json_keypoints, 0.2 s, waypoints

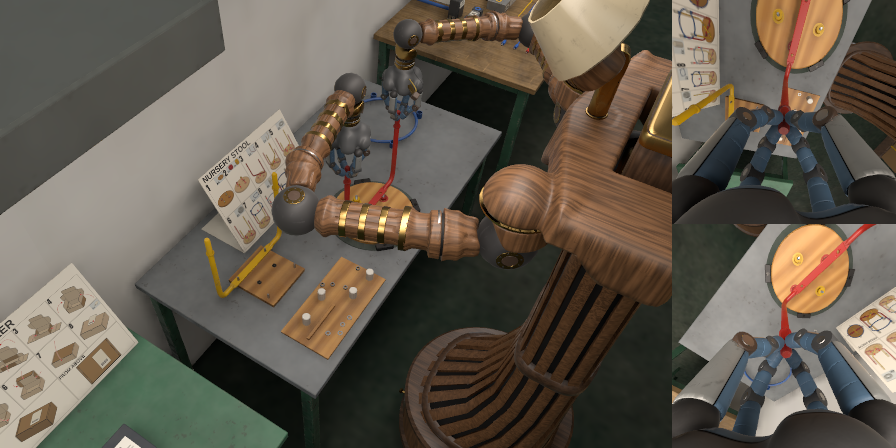R 615 -315 361, 0 1 -100, 100 4 0, 10, tips 0 -13 178, 17 -1 179, -2 17 180, -13 -1 178. L 616 -2 361, 0 1 -100, -51 -86 -1, 11, tips 0 15 178, 16 0 178, 0 -15 179, -15 -1 178. Base. Camera -34 1094 1579, 35 -56 -75, -84 -54 1
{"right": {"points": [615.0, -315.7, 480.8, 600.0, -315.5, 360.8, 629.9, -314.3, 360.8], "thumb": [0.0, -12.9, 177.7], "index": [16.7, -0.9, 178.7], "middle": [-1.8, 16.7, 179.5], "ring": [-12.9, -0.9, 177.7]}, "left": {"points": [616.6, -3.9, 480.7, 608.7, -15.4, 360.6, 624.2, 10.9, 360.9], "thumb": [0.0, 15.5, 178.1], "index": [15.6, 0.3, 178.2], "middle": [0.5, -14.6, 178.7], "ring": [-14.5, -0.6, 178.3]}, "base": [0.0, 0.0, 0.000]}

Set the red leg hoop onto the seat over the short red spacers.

{"right": {"points": [612.8, -333.3, 471.6, 602.3, -333.5, 351.7, 622.3, -332.7, 351.6], "thumb": [0.0, -1.0, 170.7], "index": [-8.3, 4.1, 162.7], "middle": [9.2, -10.3, 161.5], "ring": [4.1, 5.1, 166.7]}, "left": {"points": [613.0, -21.9, 472.0, 608.0, -29.7, 351.9, 618.1, -12.4, 352.1], "thumb": [0.0, 0.7, 169.3], "index": [-6.3, -2.5, 164.3], "middle": [-1.2, 8.5, 164.6], "ring": [7.5, 3.3, 164.3]}, "base": [0.0, -0.2, 0.000]}
